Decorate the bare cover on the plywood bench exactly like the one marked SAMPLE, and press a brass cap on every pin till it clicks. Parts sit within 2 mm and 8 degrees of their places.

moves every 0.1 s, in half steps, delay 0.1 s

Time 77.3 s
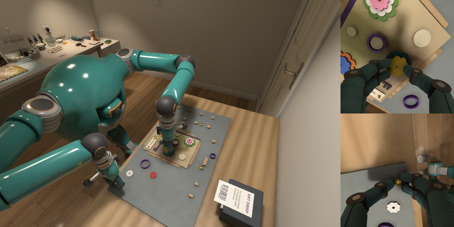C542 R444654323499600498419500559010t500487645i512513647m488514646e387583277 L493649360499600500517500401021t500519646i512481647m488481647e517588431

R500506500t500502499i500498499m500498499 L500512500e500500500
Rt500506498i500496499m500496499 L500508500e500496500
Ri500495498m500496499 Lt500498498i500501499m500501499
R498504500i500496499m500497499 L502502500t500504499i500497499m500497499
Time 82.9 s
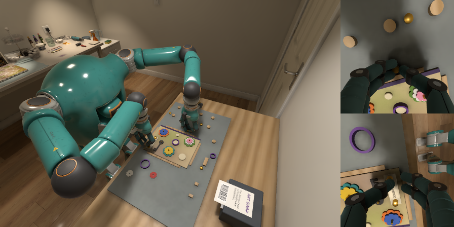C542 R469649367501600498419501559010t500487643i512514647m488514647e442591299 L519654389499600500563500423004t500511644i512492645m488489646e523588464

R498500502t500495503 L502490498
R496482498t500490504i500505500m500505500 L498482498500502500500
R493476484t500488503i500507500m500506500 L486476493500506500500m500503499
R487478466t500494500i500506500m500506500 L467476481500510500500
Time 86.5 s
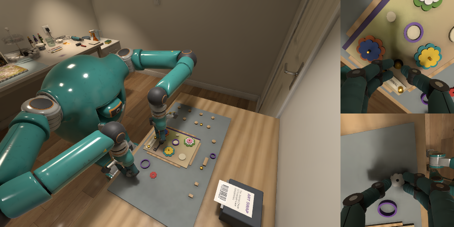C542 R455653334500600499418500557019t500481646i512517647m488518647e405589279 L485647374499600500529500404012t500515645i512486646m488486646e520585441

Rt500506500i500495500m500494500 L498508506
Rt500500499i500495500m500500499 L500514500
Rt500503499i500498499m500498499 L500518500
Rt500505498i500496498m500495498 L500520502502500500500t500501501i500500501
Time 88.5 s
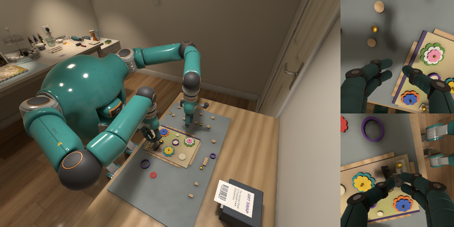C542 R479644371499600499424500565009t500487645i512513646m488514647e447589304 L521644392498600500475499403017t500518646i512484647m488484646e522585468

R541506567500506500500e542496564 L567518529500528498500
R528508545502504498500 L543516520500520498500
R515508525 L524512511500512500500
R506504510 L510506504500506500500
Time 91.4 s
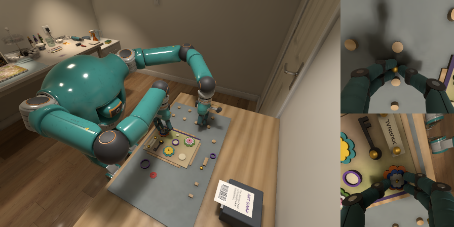C542 R489649387499600499429500571021t500480646i512519646m488518647e458591320 L537654399499600500453500412003t500510645i512491646m488489646e522590473

R495480464i500502500
R490482438500498500500
R487484414 L500498500
R484486405500498500500 L500488500
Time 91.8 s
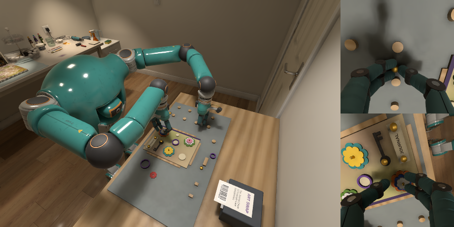C542 R487645380500600499429501570025t500478646i512520647m488520647e454589314 L537654399499600500453499412002t500510645i512491646m488489646e522590473

R484492403e439490430 L498478498
R484498403e435492434 L491476486
R484502405500498502500e436494442 L481478473
R484508403 L468480447
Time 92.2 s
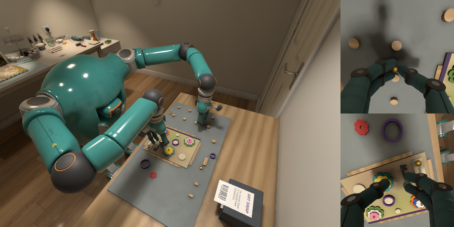C542 R484642359500600499428501570025t500478646i512521646m488520647e441588298 L536650398500600500453500412002t500510645i512491646m488489646e522588472

R484512407498498500500 L455478428e504488438
R487516414 L449484420
R489516430500498500500 L451490422
R494514452 L455498432
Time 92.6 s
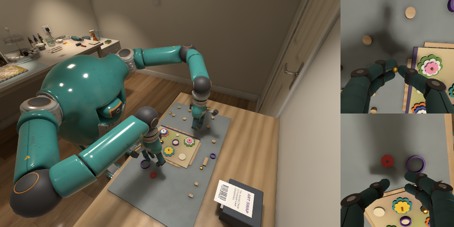C542 R480645339499600499427500569025t500478646i512521646m488520647e427588288 L527646385499600500453500412002t500510645i512491646m488489646e522586460

R497514472 L464502443
R498508488 L475506463
L485506479
L494504490
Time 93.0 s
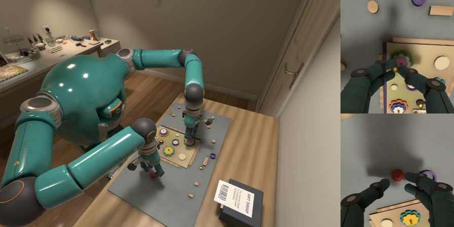C542 R479648331499600499427500568025t500478646i512521646m488520647e421589285 L519646372499600500453500412002t500510645i512491646m488489646e521587448

hold
hold
L500504498
R500502502t500503500i500497500m500497500 L498506496
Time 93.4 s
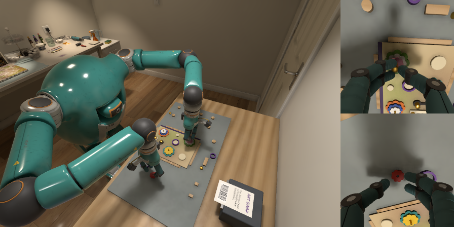C542 R479648331499600499427500568025t500478646i512521646m488520647e421589285 L518646371499600500453500412002t500510645i512491646m488489646e521588447

R502510502t500504499i500498500 L498508496
R502520502t500503500i500497500 L500508498
R500524500t500503499 L500510500
R500522500t500500501 L500510500m500503499
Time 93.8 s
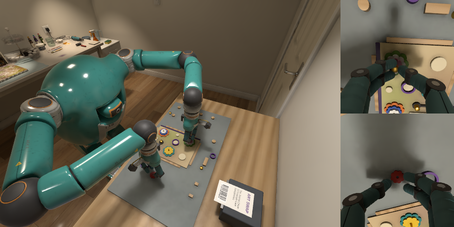C542 R479651332499600499427500568019t500482645i512518646m488518647e422591285 L518648371499600500453500412002t500510645i512491646m488489646e521589446

R500516500t500499500 L500506500t500498499i500501499m500502499
R500510500t500499500 Lt500503500i500497500m500499500
Lt500506501i500495501m500497501
R500502500 Li500494501m500496501
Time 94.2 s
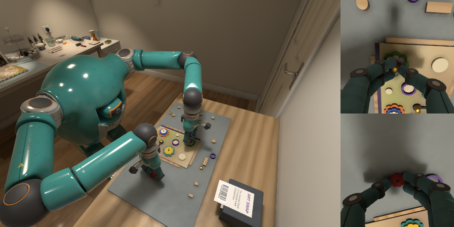C542 R479653332499600499427500568019t500481645i512517646m488517647e422592285 L518649371499600500453500412005t500511645i512490646m488489646e521589446

Rt500504500i500496500m500496500 Li500495501
Rm500495500 Li500498500m500497500
Rt500505500i500496500m500495500
Rt500499500i500495500m500495500 Lm500498500
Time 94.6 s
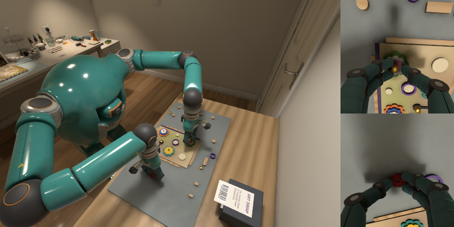C542 R479654332499600499427500568014t500484646i512515647m488515647e422592285 L518649371499600500453500412013t500515646i512485647m488486647e521589446

Ri500500499m500494500 Lm500499500
Rt500503499i500498499m500498499 Lm500501500
Rt500507498i500497499m500496498
Ri500497499
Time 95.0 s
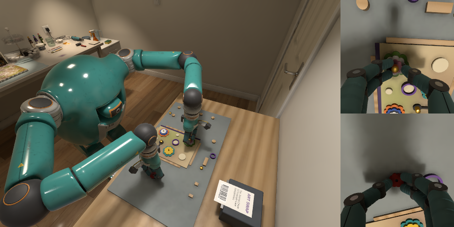C542 R479653332499600499427500568012t500484645i512514646m488512647e422592285 L518649371499600500453500412013t500515646i512486646m488485647e521589446

L500498500
L500484502
L502472506
L511480518
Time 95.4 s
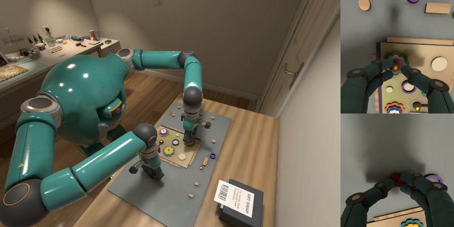C542 R479653332499600499427500568009t500486645i512514646m488512647e422592285 L518647371499600500453500412013t500515646i512486646m488486647e521588446

L515494529
L511502524
R500500500 L504506508
R500492500 L500514500
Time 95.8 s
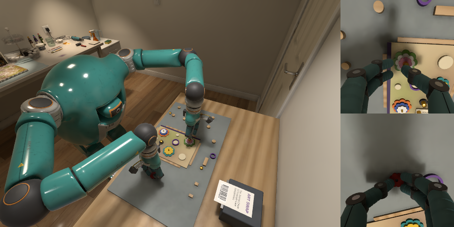C542 R479653332499600499427500568009t500486645i512514646m488512647e422592285 L520645375499600500453499412013t500515646i512486646m488486647e522587451

R502484502 L500520500
R508480512 L500520502
R515482527 L500522502
R528480549 L502522502
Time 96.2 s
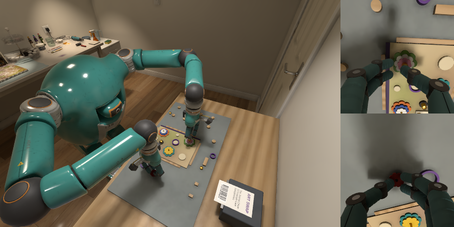C542 R480650333499600499427500568009t500486645i512514646m488512647e423591286 L520647375499600499453499412011t500513644i512486646m488486647e522588451

R539478569e564490540 L502518504t500504502
R545480576 L502502506
R545484576500502500500 L504486504t500510503i500495500m500495500
R537492569 L512478492t500510502
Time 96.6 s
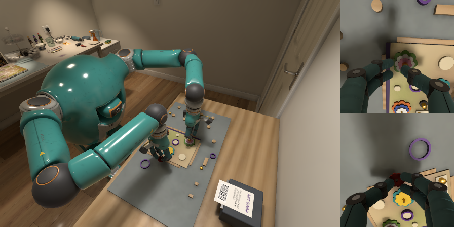C542 R489646348499600499427500568009t500486645i512514646m488512647e435590293 L520647375499600499453499412013t500516645i512485646m488486647e522588451

R528498557 L521478475500500500500t500505500i500496500
R519504537 L538486459t500500499
R513506522 L556492444
L564498436
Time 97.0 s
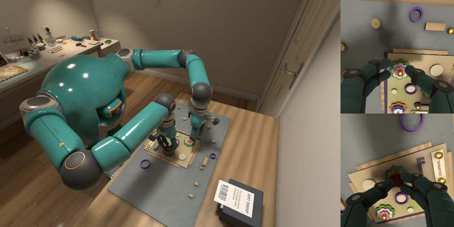C542 R494646359499600499427500569009t500486645i512514646m488512647e445590303 L527643369498600500453499412023t500522646i512481647m488481647e521587446

R502502502 L562506438t500499500
L554510446
L546512454
L533514467
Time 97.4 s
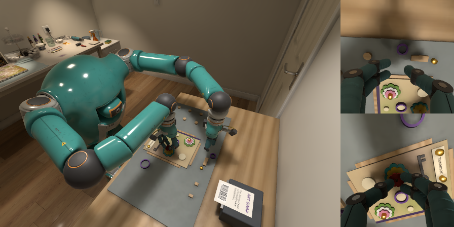C542 R495646359499600499427500569009t500486645i512514646m488512647e446591304 L539644356498600500453499412022t500520645i512481647m488481647e516588429

L519512481
hold
L502502498
hold
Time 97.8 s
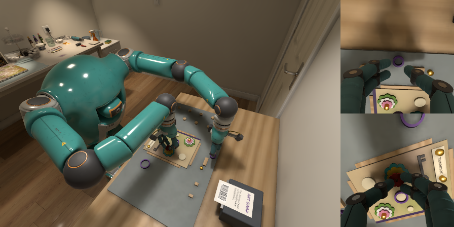C542 R495646359499600499427500569009t500486645i512514646m488512647e446591304 L542646352498600500453499412022t500520645i512481647m488481647e512589421

hold
R500504500500504500500 L500512500
R500506500500508500500 L500522498500500498500
R500510500500508500500 L500526498
R500510500 L500522500
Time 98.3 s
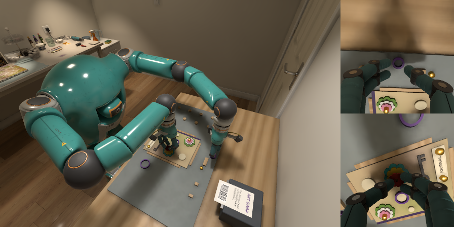C542 R495647359499600499429500571009t500486645i512514646m488512647e446591303 L542649352499600500453499412022t500520645i512481647m488481647e512590421

R500512500 L500516500
R500514500 L500510500t500496500i500504500m500504500
R500512500 Lt500495500i500505500m500505500
R500508500 Lt500495500m500505500
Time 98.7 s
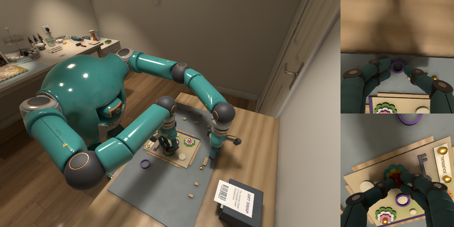C542 R495649359499600499431500572009t500486645i512514646m488512646e446593303 L542652352499600500453499412021t500520645i512481647m488481647e512592421

R500504500t500502499i500499499m500499499 Lt500495500i500505500m500505500
Rt500497500i500502500m500503500 Lt500495500i500505500m500505500
Rt500494500i500505500m500506500 Lt500495500i500505500m500505500
Rt500494501i500505501m500506500 Lt500495500i500501500m500503500
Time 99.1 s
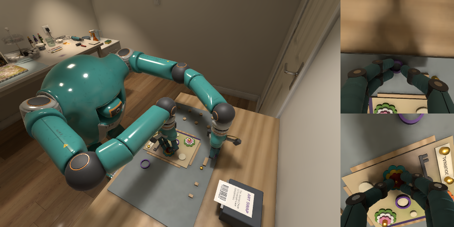C542 R495650359499600499431500572010t500486645i512514646m488512646e446593303 L542652352500600500453499412009t500514646i512487647m488487647e512592421

Rt500494501 Lt500495500m500500499
Rt500495501 Lt500498499i500503499m500503499
Lt500495497i500506498m500506498
R500498500t500498501
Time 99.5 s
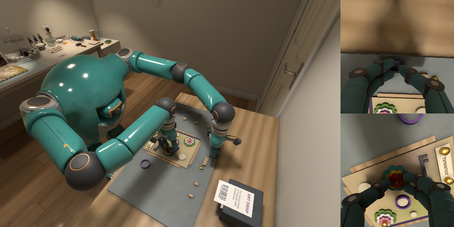C542 R495650359499600499431500572021t500480645i512518647m488518646e446593303 L542652352500600499453499412006t500510646i512487647m488487647e512592421

R500488500t500501500
R498480498t500497500i500505500m500505500 L500500500
R490480492t500494500i500509500m500509501 L500492500
R475484485500498500500i500508500m500508500e481482481 L498484500
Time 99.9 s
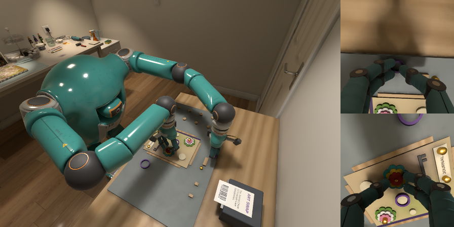C542 R495648359499600499431500572023t500478646i512519647m488519646e446592303 L542652352500600500453500412006t500512646i512489647m488489647e512592421

R455484474 L486478509500502500500
R437486464500496500500 L471478521500506500500
R430492461m500501500 L449472540500510500500
R432498461500498502500 L432466555500514502500
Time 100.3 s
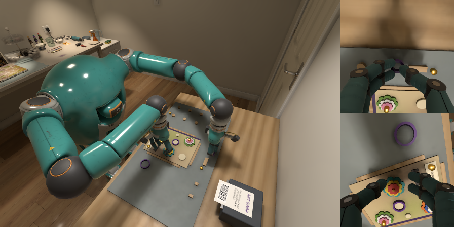C542 R485644354500600499429501571037t500472646i512527647m488527646e439589296 L540648354500600500451500413006t500512646i512489647m488489647e514590426

R441504464500498502500 L422476563500516502500e527480581
R447508470500496500500 L418490565500516502500e521486575
R463510479 L418498565502516502500e515492568
R479508487 L420500563502516502500e510496562
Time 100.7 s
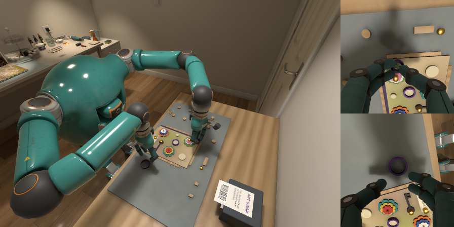C542 R472645346500600499428500569037t500472646i512527647m488527646e427589288 L524643367500600499442500419006t500512646i512489647m488489647e520586443

R492506494 L428510557500514504500e506498548
L440520546500512504500
L457520534502508502500
R500502500500500502500 L475520519502504502500
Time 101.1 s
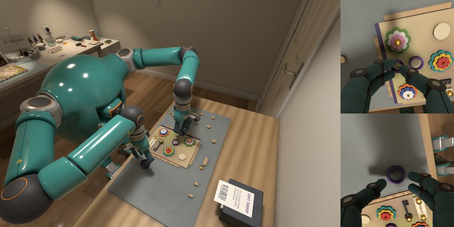C542 R469646345500600499428501569037t500472646i512527647m488527646e423589286 L508644380500600499433499426006t500512646i512489647m488489647e522585455

L490510506
L498504502
hold
hold
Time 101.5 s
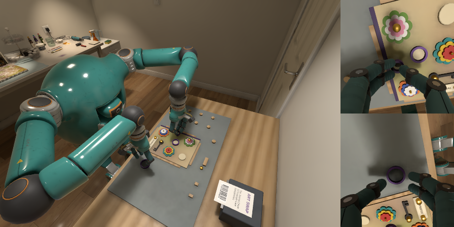C542 R469646345499600499428500569037t500472646i512527647m488527646e424589286 L505647382499600500432499427006t500512646i512489647m488489647e522587456

R500510500 L498502500
R500520498 L498506500
R500524500 L498510500
R500522500 L500512500
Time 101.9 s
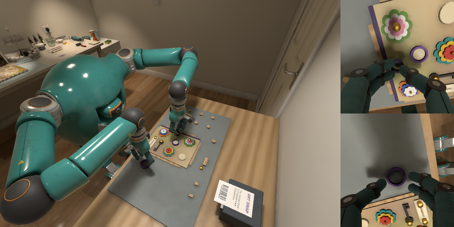C542 R469649345499600499428500569037t500472646i512527647m488527646e424590286 L505648382499600500432499427006t500512646i512489647m488489647e522587456

R500516500 L500514500
R500510500 L500512500
R500506500
hold
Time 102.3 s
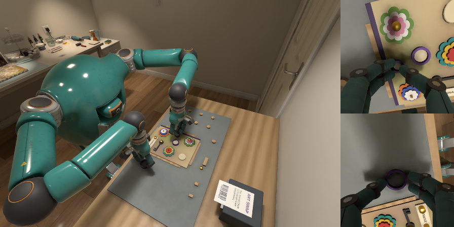C542 R469652345499600499428500569037t500472646i512527647m488527646e424592286 L505650383499600500432499427006t500512646i512489647m488489647e522589456

hold
Rt500505500i500495500m500496500
Rt500506500m500495500 Lt500497498i500503498m500503498
Rt500506500i500495500 Lt500501499i500499499m500499499
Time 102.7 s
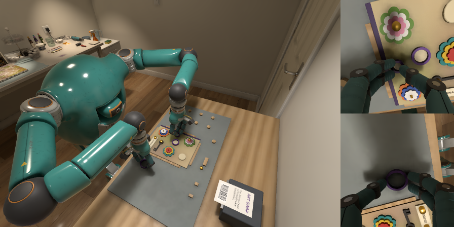C542 R469652345499600499428500569034t500474646i512525647m488525646e424592286 L505650383499600500432499427006t500512646i512489647m488489647e522589456

Rt500506500i500494500m500495500 Lt500504500i500496500m500496500
Rt500501500i500494500m500495500 Lt500505500i500495500m500495500
hold
Ri500494499m500498500 Lt500502500i500498500m500498500
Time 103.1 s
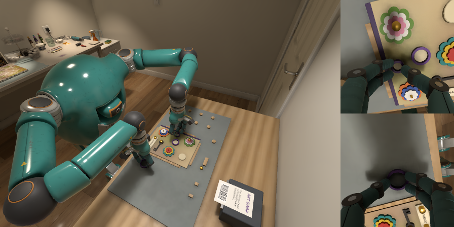C542 R469652345499600499428500569024t500479646i512521647m488520647e424592286 L505650383499600500432499427013t500516645i512485646m488486647e522589456

Rt500505499i500497499
Rt500509498i500496498m500497499
hold
Rt500506498
hold
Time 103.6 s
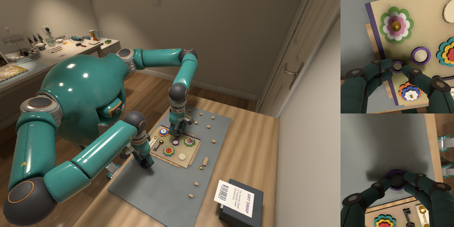C542 R469652345499600499428500569022t500481646i512520647m488520647e424592286 L505650383499600500432499427015t500517645i512484646m488484647e522589456

hold
L500490500
L500480502t500501500i500499500m500499500
L497478514
R500500500 L491480530
